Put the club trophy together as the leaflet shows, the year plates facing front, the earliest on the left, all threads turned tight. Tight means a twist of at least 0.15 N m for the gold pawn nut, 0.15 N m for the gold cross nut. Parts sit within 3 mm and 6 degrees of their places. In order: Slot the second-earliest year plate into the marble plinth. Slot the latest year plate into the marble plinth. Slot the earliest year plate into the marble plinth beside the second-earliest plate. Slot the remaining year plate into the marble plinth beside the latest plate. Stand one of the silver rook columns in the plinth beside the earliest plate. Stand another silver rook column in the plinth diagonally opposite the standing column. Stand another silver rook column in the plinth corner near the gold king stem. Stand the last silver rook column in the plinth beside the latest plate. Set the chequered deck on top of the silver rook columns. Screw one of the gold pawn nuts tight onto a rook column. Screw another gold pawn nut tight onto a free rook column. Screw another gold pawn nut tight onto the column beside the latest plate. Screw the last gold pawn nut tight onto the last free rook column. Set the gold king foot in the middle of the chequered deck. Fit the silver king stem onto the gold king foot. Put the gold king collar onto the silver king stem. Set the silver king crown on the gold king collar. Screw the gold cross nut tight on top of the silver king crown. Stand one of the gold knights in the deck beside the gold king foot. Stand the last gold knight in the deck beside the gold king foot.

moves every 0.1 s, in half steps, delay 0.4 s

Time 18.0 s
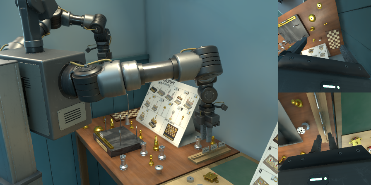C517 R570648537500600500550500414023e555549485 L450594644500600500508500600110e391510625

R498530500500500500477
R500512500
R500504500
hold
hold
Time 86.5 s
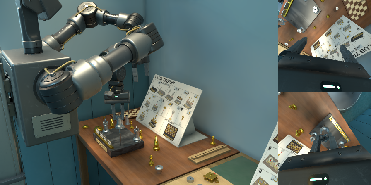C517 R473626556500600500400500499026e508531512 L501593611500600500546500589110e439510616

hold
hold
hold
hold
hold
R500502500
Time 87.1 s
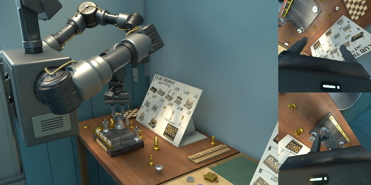C517 R473626556500600500400500499026e508532512 L501594611500600500546500589110e439510617

R500506500
R500508500
R500510500
R500510500
R500510500
R500510500
R500510500
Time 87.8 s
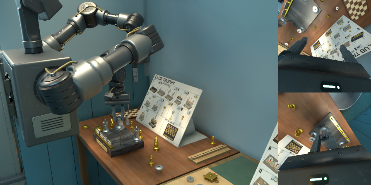C517 R473628556500600500400500499026e508533512 L501594611500600500546500589110e439510617

R500508500
hold
hold
hold
R498514498
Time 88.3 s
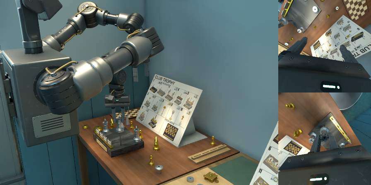C517 R473631556500600500400500499026e508535513 L501594611500600500546500589110e439510617

R500530498
R500548500
R500558500
R500560500
R500554500e496536510
R498538500
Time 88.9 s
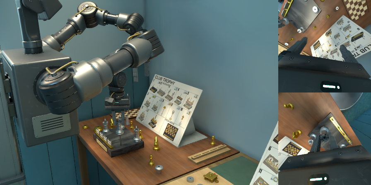C517 R473634556500600500400500499026e509538514 L501593611500600500546500589110e439510617

R500520500
R500508498
hold
hold
R500500500500500500514 L495506512500508500496
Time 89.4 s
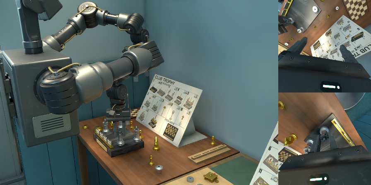C517 R473648556500600500400500499026e508548517 L501594611500600500546500589110e439510616

R500498500 L489516527500518500484
R500486500 L480530551500532500500
R500470498500498500500 L473540573500544500479
R503452482500484500500 L468546586500552500500e472532547
R506440464500470500500 L466548588500554500488e472542551
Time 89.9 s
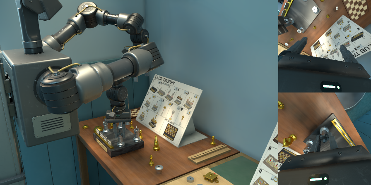C517 R473649556500600500400500499028e509549517 L501594612500600500548500588110e439511617

R511442437500464500500 L466550586500554500500e472548549
R516450417500466500500 L466550588500556500488e474546543
R518460411498466500500 L466548588502556500500e476546539
R516466417498468500500 L468548588502556500488e481544533
R511474437498474500500 L466550588502556500500e481548531
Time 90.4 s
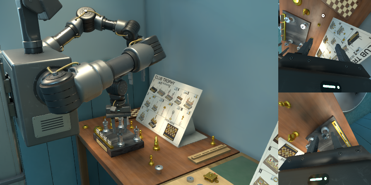C517 R474640552500600501401500488040e511541513 L494604630500600500578500562070e433517627

R508484458498484500500 L466550590500556500488e485550527
R505492480498492500500 L466548588500556500500e489550523
R502498494 L470544581502552500496e493550518
L479534559502538500500e498536510
L486522537500524500500e500520504
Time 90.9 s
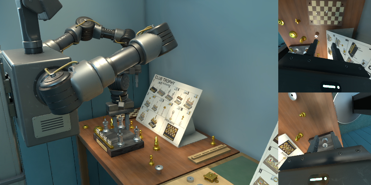C517 R478629532500600501408501460040e519530498 L485617653500600500599500516046e428530637

L493508516500512500500e500510502
hold
hold
hold
hold
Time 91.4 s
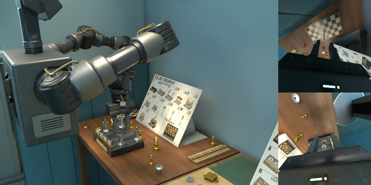C517 R478629530500600500410500456040e520529497 L478628672500600500597500478030e427540641

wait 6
L500508498
L500522498500502498500
L500540498
L498552498e498542508
L498554498
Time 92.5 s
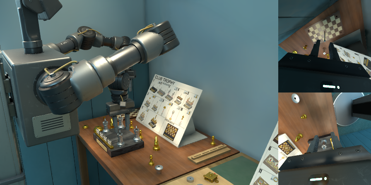C517 R478629529500600500410500457040e520529497 L478628672500600500597500476030e427541641

L500546500
L502532500502500500500
L500520498502500500470
L500510498
L500502500
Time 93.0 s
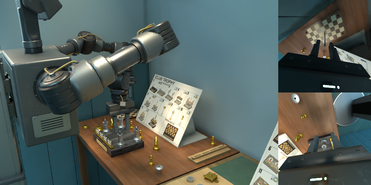C517 R478629529500600500410500457040e520529497 L478638672500600500597500475030e427548642

hold
hold
hold
L500498500
L500486500
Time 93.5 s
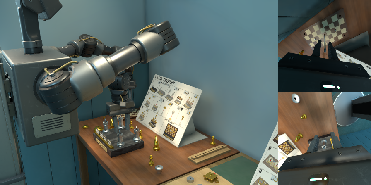C517 R478629529500600500410500457040e520529497 L478643672500600500597500475016e427552642

L500470500
L500448498
L500430498
L500410498
L498396498
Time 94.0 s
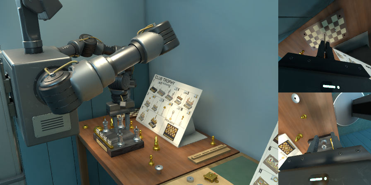C517 R478629529500600500410500457040e520529497 L478642672500600500597500475005e427551642

L492390496
L484396493500496500500
L477432471500478500500e462446502
L474472445500458500500e448460510
L478498419498450500500e451478514
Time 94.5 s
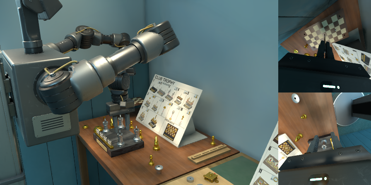C517 R479629529500600500410500457040e520529497 L478621672500600500597500475005e425540642

L490502400498450500500e464484510
L497504390498454500500e482482501
L499502386500454500500e494484496
L501502386498450500500e504490494
L501502386498444500500e515484487
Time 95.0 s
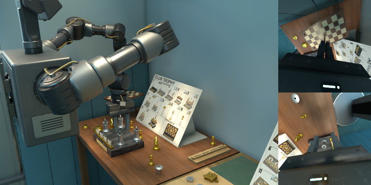C517 R478628529500600500410500457040e520529497 L472609659501600501600499504005e415528643

L499504388498442500500e525484483
L501502388498442500500e531490483
L501502388498442500500e539498480
L503502388498440500500e547498476
L501504388498440500500e553500472
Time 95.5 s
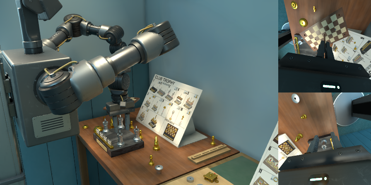C517 R478628529500600500410500457040e520529497 L472610629501600501587499548005e413524642

L501504388498440500500e559498465
L501504390498442500500e562496457
L501502398498446500500
L500502420500458500500
L502500450500474500500
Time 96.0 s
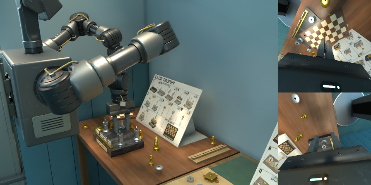C517 R478629529500600500410500457040e520529497 L472611601501600501550499586005e424522636

L501500476498488500500
hold
L498500500
hold
L500498498
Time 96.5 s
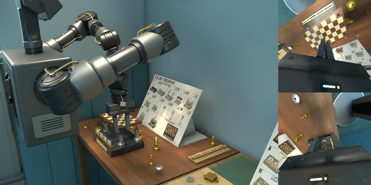C517 R479629529500600500410500457040e520529497 L472612580501600501516499599005e437521626

hold
hold
hold
hold
hold
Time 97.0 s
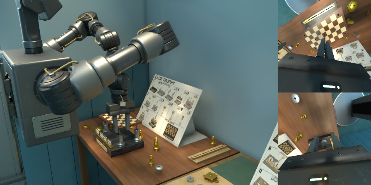C517 R478629529500600500410500457040e520529497 L472612580500600500515500599005e437522626

hold
L500500500
L502504500500506502500
L502508500500510502500
L502510500500510500500
L502510500500506500500
L500508498
L500508498
L500510500
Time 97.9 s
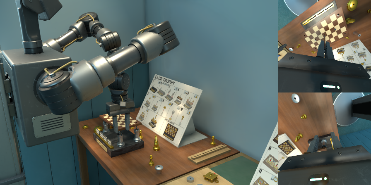C517 R478629529500600500410500457040e520529497 L472614580500600500520500598005e438522626

L500510500
L500510500
L500510498
L500510498
L500508500
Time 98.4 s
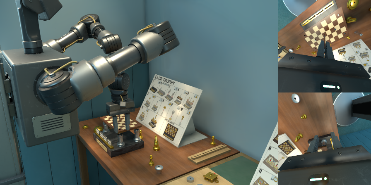C517 R478629529500600500410500457040e520529497 L472617580499600500522500598005e439525626

L500508500
hold
L498502500
hold
hold
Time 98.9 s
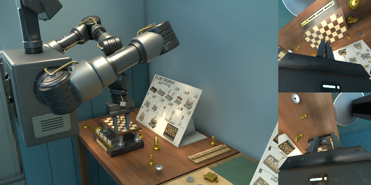C517 R478629529500600500410500457040e520529497 L472619580499600500522500598005e440527626

L500498500
hold
hold
hold
L500500498500500500515
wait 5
L500494500
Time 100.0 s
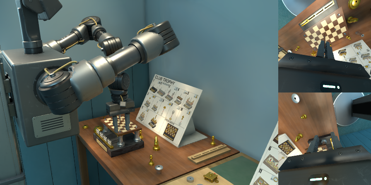C517 R478629529500600500410500457040e520529497 L472620580499600500521500598011e441527626

L498482500
L498462500
L498434500500496500500
L503424514502488500504e466438494
L512446546502472500500e460456508
L519486571500462500506e465494524
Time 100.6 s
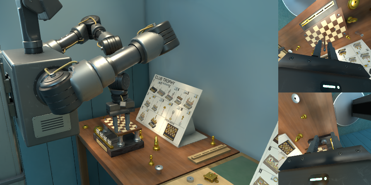C517 R479629529500600500410500457040e520529497 L472616580499600500522500598020e439525626

L522526587500464500500e476526535
L524550591500470500500e486542535
L524558589500472500500e489546531
L524560583500472500505
L522562579502472498500
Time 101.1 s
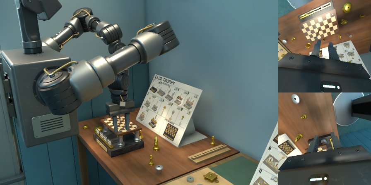C517 R478628529500600500410500457040e520529497 L475606590500600500501500600026e432517628

L519568575502470498500
L517580565502468500500
L514590549500470500504
L509594532502472498500e516562505
L505588518502474498500
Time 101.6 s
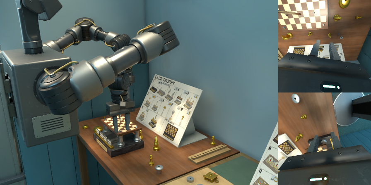C517 R478628529500600500410500457040e520529497 L481621613500600500475500597031e429529636

L502562506500482498500
L500538500500490500500
L502516500
hold
L500500498
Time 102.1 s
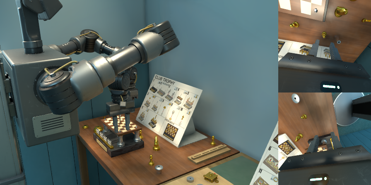C517 R479629529500600500410500457040e520529497 L484644623499600500451499587035e432545638

hold
hold
hold
L500500500500498500500
hold
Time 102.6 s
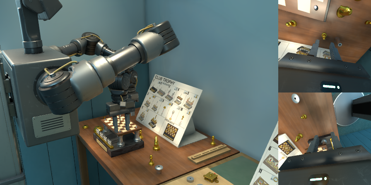C517 R478629529500600500410500457040e520529497 L484647623499600500449499586035e433549638

hold
L500516498500502498500
L500536496
L500558498
L502566500
L502554500e512532495
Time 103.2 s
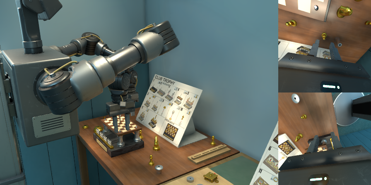C517 R478629529500600500410500457040e520529497 L484647623500600500448499585035e433549638

L500534500e508518498
L500514500e504508500
hold
hold
L500500498500500500465
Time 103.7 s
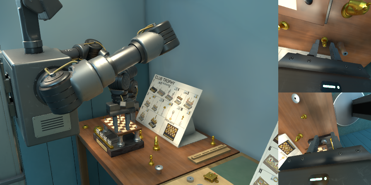C517 R479629529500600500410500457040e520529497 L484661623500600500449500586035e435558638

hold
hold
hold
L500498500
L500488500
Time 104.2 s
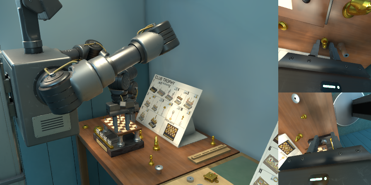C517 R478629529500600500410500457040e520529497 L484663622500600500449500586024e435559637

L500472500500502500500
L500446500500510500500
L498424498500520500500
L492408490500528500500e482430505
L483406479500532500500e482426501
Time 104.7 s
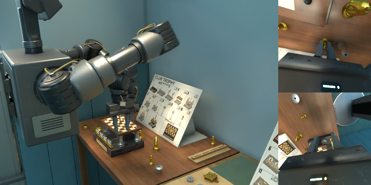C517 R478629529500600500410500457040e520529497 L484661622500600500449500586013e435558637

L470414459500534502500
L459428444500534502500
L453442434500532500500
L451460434500530500500
L466486453498526502500
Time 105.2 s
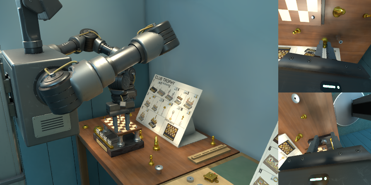C517 R478629529500600500410500457040e520529497 L482640619501600500469500595013e431544639

L481508475498522502500
L494514490
hold
L500500498500500500500
L500498498
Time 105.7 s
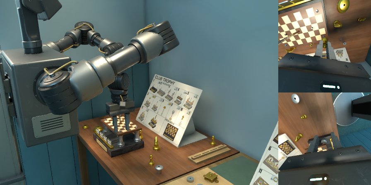C517 R478628529500600500410500457040e520529497 L471630605501600500495500600013e427534639

hold
hold
hold
hold
hold
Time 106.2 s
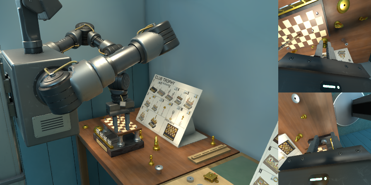C517 R478629529500600500410500457040e520529497 L471631604500600500498500600013e428535639

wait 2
L500502500
L500506500
L500510500
L502512500
L502512498e508502496
L500510498
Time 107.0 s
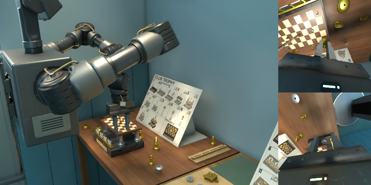C517 R478629529500600500410500457040e520529497 L471631604500600500498500600013e428535639

L500510500
L498510500
L500508500
L500504500
hold
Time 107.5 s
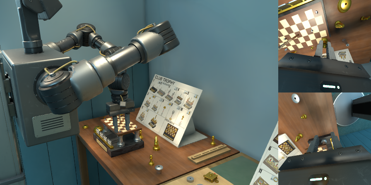C517 R478629529500600500410500457040e520529497 L471634604500600500498500600013e429536638

hold
hold
hold
L500502498500526500500
L500502498500556500500
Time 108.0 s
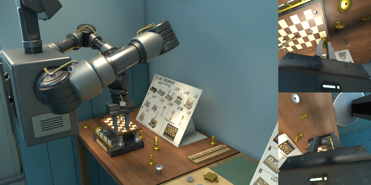C517 R478629529500600500410500457040e520529497 L471635605500600500498500600013e429538639

L500502498500582500500
L500502498500598500500e504488494
L500502498500604500500
L500502498500606500500
L500502500502608500500e506490494
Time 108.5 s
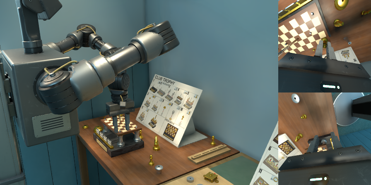C517 R478629529500600500410500457040e520529497 L471635605500600500517500599013e429537639

L500502500502608500500
L500502500500608500500
L502502500500608500500e506488492
L502502500500608500500
L502502500500608500500e500508502
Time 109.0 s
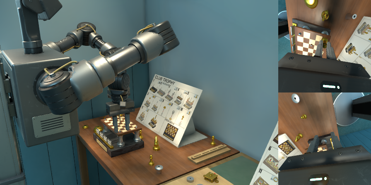C517 R478628529500600500410500457040e520529497 L471635604500600500589500546013e430535637

L502502500500608500500
L502504500500608500500
L502504500500608500500
L502504500500606500500
L502504500500608500500e500508502
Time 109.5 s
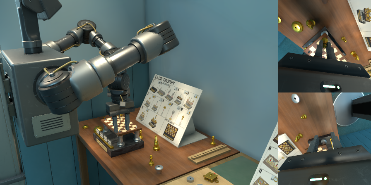C517 R478629529500600500410500457040e520529497 L471635604500600500588500452013e430533637

L502504498500608500500
L502504498500608500500
L502504498500608500500
L502504498500606500500
L502504498500606500500e498508504
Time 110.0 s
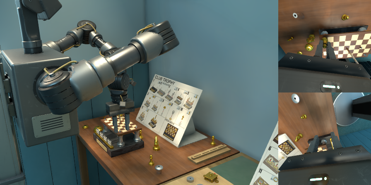C517 R478629529500600500410500457040e520529497 L471635605500600500510500401013e430533637

L502504498500606500500
L502504498500606500500
L502504498500608500500
L502504498498610500500
L502504498498608500500
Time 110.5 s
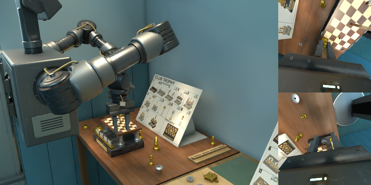C517 R478629529500600500410500457040e520529497 L471636605500600501424500436013e430533636

L502504498500598500500
L500504498500564500500e506492494
L500504498500526500500
hold
hold
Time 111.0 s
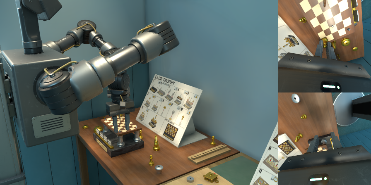C517 R478628529500600500410500457040e520529497 L471636605500600500404500527013e431532636

hold
hold
hold
hold
L500500500500500500500
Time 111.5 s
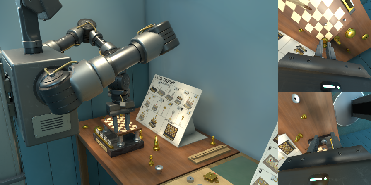C517 R478629529500600500410500457040e520529497 L471636605500600501415500553013e431531635

hold
hold
hold
L500502498500472500511
L500502498498444500500
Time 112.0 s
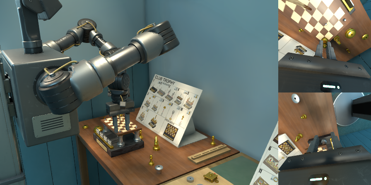C517 R478629529500600500410500457040e520529497 L471636605500600501415500553013e431531635

L500502500498418500500
L500500500500402500500
L500500500500394500500e500508502
L500500500500394500500
L500500500500392500500
